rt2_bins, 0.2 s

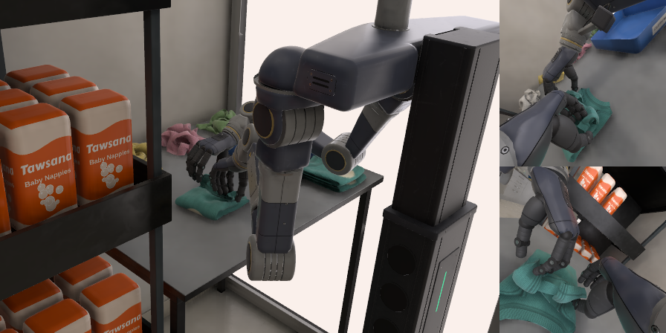R 523 14 848, 0 45 -89, 0 89 45, 29, tips 14 25 124, 21 69 125, 4 69 125, -13 70 122, -28 71 109. L 411 8 848, 4 -1 -100, -98 20 -4, 29, tips 15 -25 124, 21 -68 125, 4 -69 125, -12 -69 122, -28 -71 109. Base. Camera -515 927 1560, 62 -65 -44, -70 -71 6

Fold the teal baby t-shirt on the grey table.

0 128 121 128 122 129 128 179 128 128 128 128 128 128 128 128 128 128 128 128 128 128 128 128 123 128 128 128 128 178 128 128 128 128 128 128 128 128 128 128 128 128 128 128 128 128 128 128
